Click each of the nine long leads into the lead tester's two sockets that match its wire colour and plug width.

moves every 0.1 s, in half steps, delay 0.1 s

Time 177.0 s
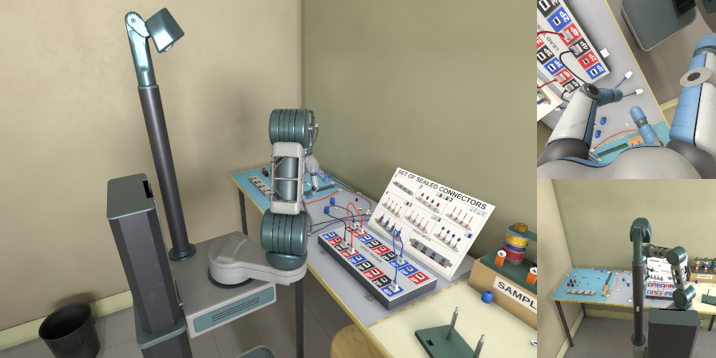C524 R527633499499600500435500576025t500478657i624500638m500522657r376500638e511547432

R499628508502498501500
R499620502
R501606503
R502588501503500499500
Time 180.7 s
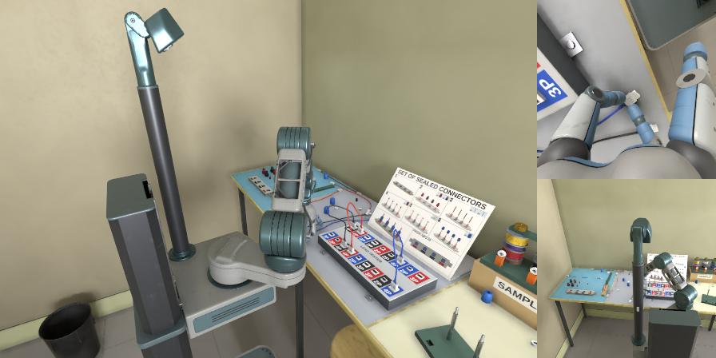C524 R527679502500600500433500574012t500485657i612500648m500516657r387500647e515563452

R499502497i493500505r507500504
R495496496500502500500i496500502r506500504
R488490493500506500500i499500500
R470490489500516500500i501500499r504500503
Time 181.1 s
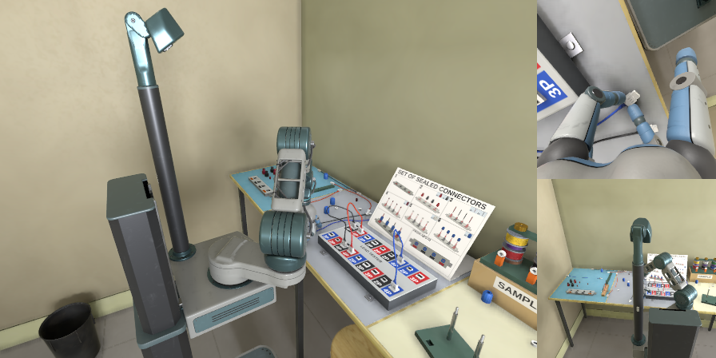C524 R526679501500600500434500575012t500485657i605500653m500516657r395500651e515562451

R453494484501526498500i497500501r506500503
R441496480501532498500i495500503r506500503
R439498479500532500500
R453500484500526500500i495500502
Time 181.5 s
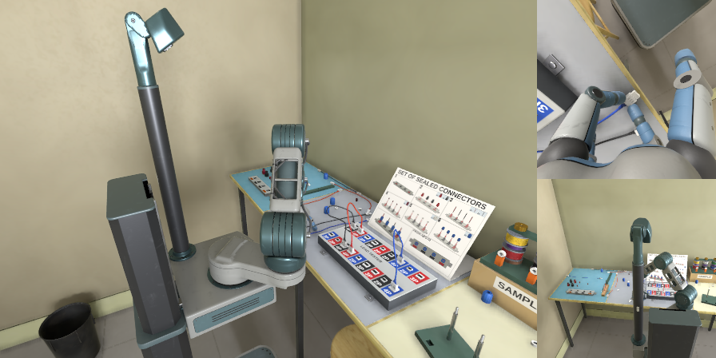C524 R516677498501600501450500586012t500485657i602500654m500516657r401500655e509559448

R468502490500518500500i498500501
R479506494501508496500
R485510494503502493500i498500501
R491514496504500491500
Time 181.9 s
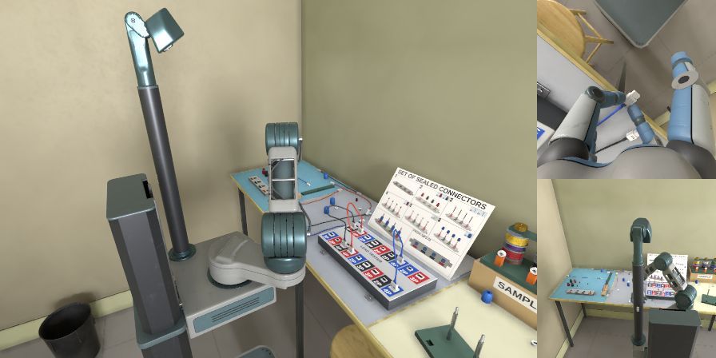C524 R509678495503600501460500591012t500485657i600500655m500516657r402500655e505559447

R494512498504500489500
R499508497
R500502500
hold
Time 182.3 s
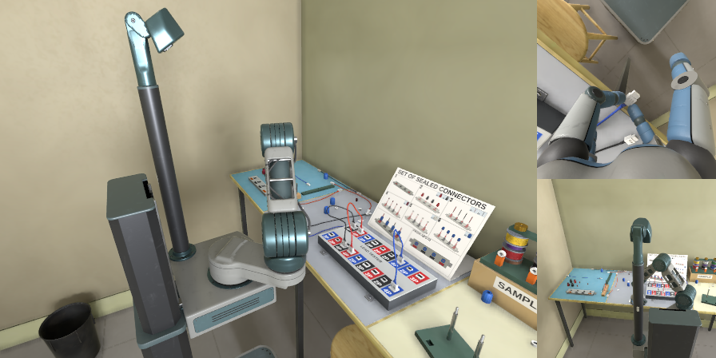C524 R509680495509600504460500592012t500485657i598500656m500516657r402500655e502559448

hold
hold
Rt500503498m500494497
Rt500501500m500501500
Rt500498500m500502500
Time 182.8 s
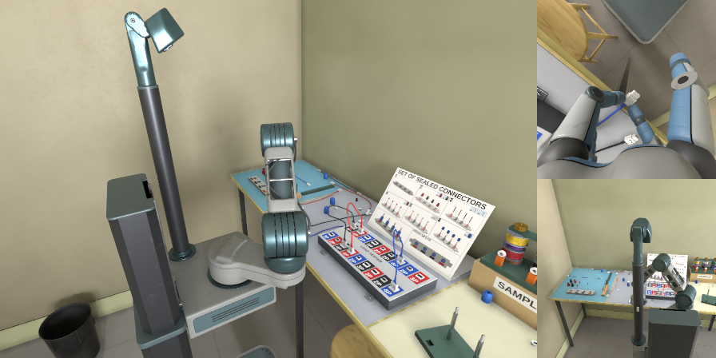C524 R509680495509600504460500592013t500485657i598500656m500516657r402500655e502559448

Rt500496500m500504500
hold
Rt500497500i503500498m500502500r497500498
Ri515500492r487500493
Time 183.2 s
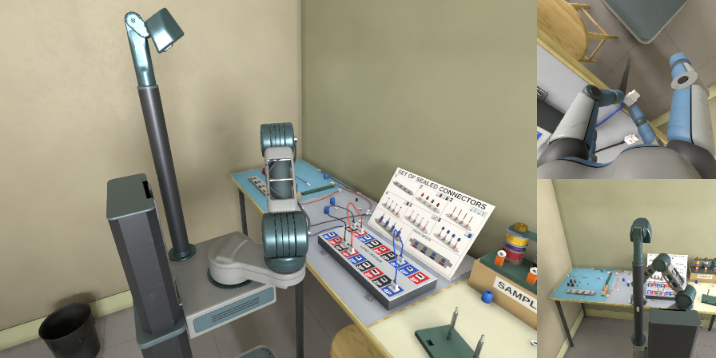C524 R509680495509600504460500592020t500481657i598500656m500520657r402500655e502559448

Rt500498500i515500491m500501500r482500489
Ri515500491r484500490
Rt500499501i509500493r488500491
Ri507500495r491500493
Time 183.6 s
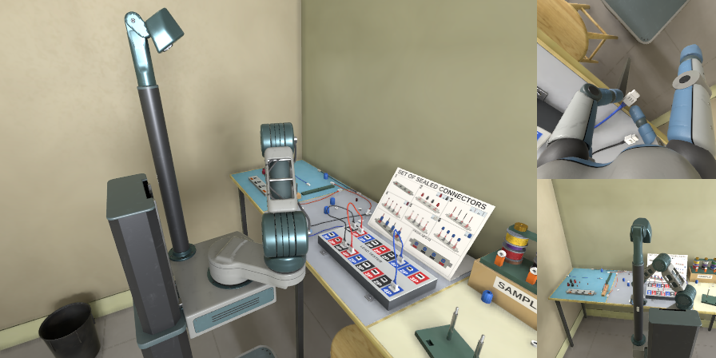C524 R509680495509600504460500592023t500479657i614500647m500521657r385500645e502559448

Ri506500495r493500494
Ri505500495
Ri505500495
hold
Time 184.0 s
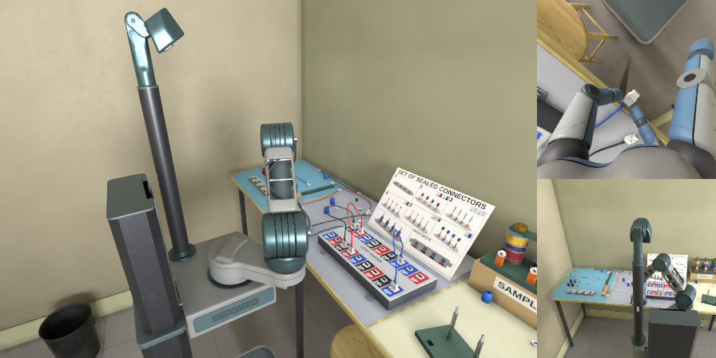C524 R509680495509600504460500592024t500479658i621500641m500521657r377500639e502559448

R500502500502500501500t500499500m500501501
R501506498504500506500r499500500
R501508496505500510500
R501506498503500508500
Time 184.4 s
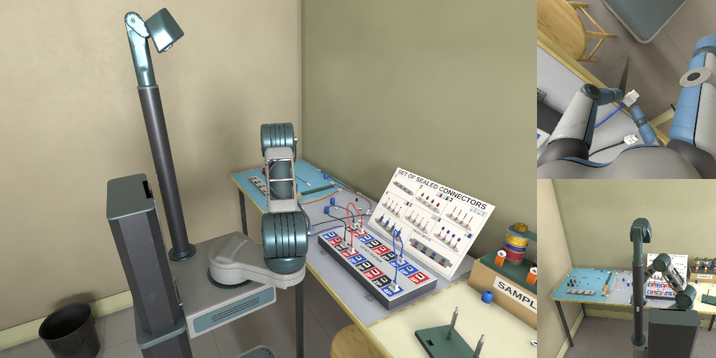C524 R509681495506600506460498591025t500478658i624500639m500522658r376500638e504559447

R500502500
hold
Rt500506500m500494500
hold
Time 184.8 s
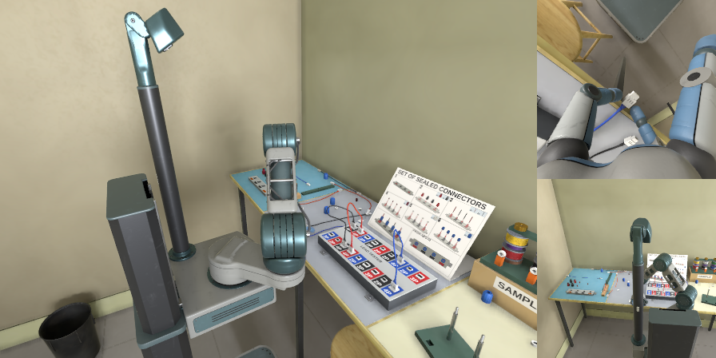C524 R509682495504600507460496591025t500478658i624500639m500522658r376500638e504559447

Rt500506500m500494500
Rt500506499m500494499
Rt500502499m500497499
Rt500504497i499500501m500492496r501500501
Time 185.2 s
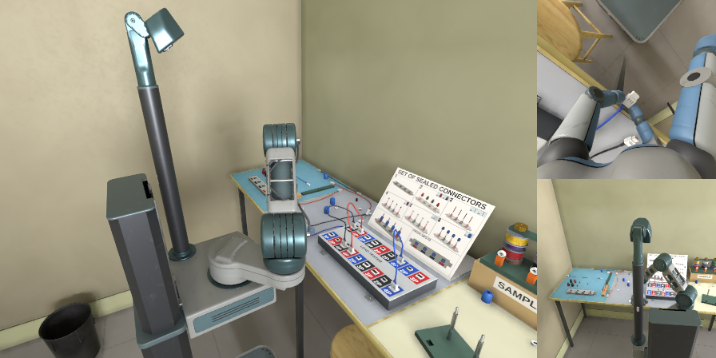C524 R509682495504600507460496591014t500484658i624500639m500517659r376500638e504559447

Rt500507496i496500504m500488493r505500504
Rt500508496i493500506m500486493r507500506
Ri493500506m500487493r507500506
Ri493500506r507500505
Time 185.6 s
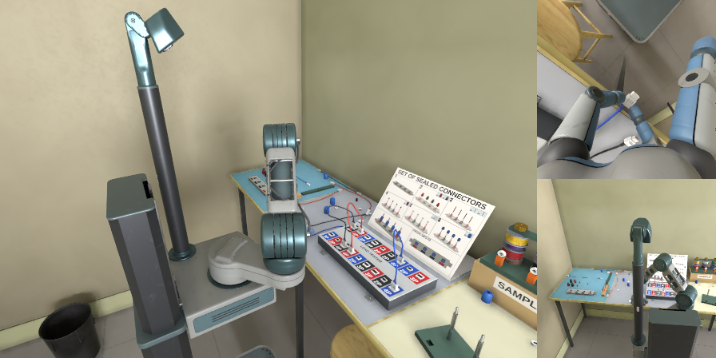C524 R509682495504600507460496591012t500484657i619500643m500515657r381500642e504559447

Ri493500505m500488494r507500505
Ri494500504r507500505
Ri495500504r507500505
Ri493500504r507500505
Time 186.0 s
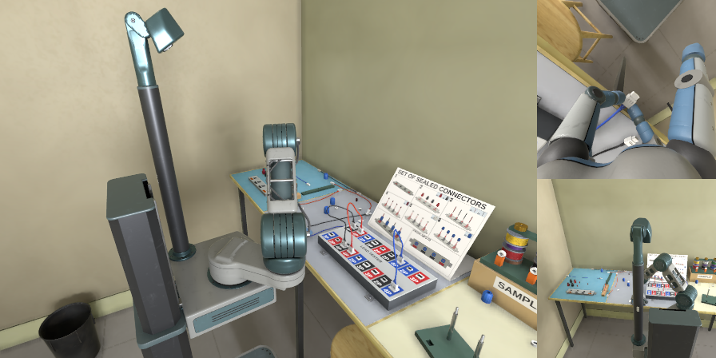C524 R509682495504600507460496591012t500484657i611500649m500515657r389500648e504559447

R502504501502500494500t500506497i494500504m500490495r507500504
R502510501503500486500t500505498i497500502m500492496r504500502
R502518501503500480500i498500501m500493497r502500501
R501522503503500475500t500504498i502500499m500494497r502500501
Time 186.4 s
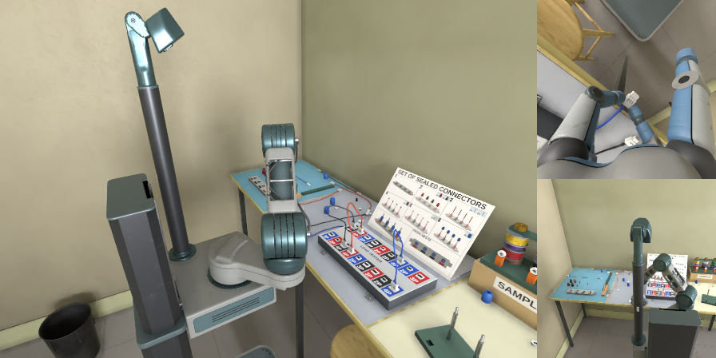C524 R509683495510599508459497591012t500484657i606500652m500516657r395500652e501560449

R502524501504500478500i503500498r499500499e468512528
R502522501505500481500t500503499i504500497m500495498r497500498e470508527
R502516501505500487500i506500496r495500497e479506522
R502510501i503500497r494500497e491504507
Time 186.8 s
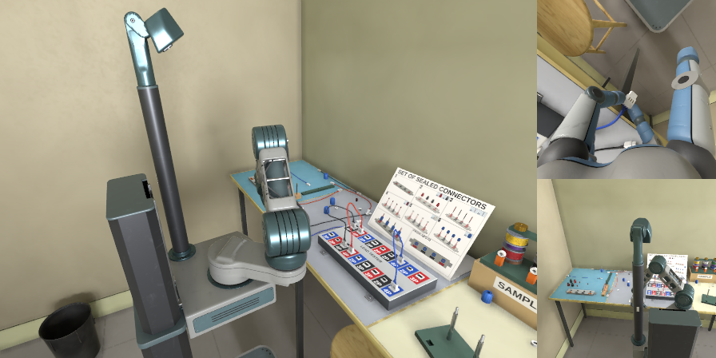C524 R509687495525596511459500591013t500484657i608500650m500516658r395500652e495562454

Rm500495498r495500497e499502502
Ri502500499r497500498
Ri501500499r498500498
R500500500t500505498i502500499m500492496r497500498
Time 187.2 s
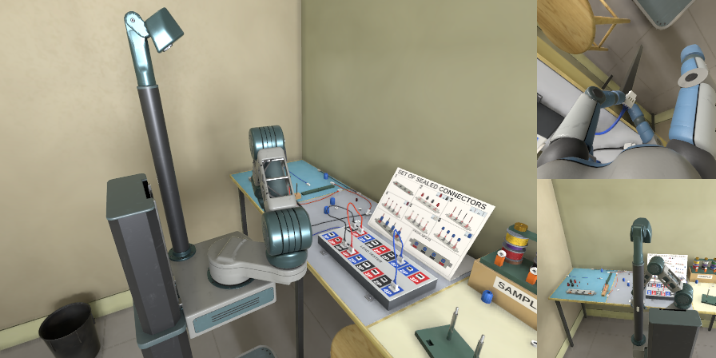C524 R510688496526596512459500591013t500484657i612500648m500516658r389500649e495562454

R496496499499500502500t500512494i500500499m500481490r499500499
R494488498498500506500t500519489i497500502m500470481r502500502
R494470498496500511500t500523486i494500504m500466476r506500504e521472489
R499452497493502519500i493500505m500466476r507500504
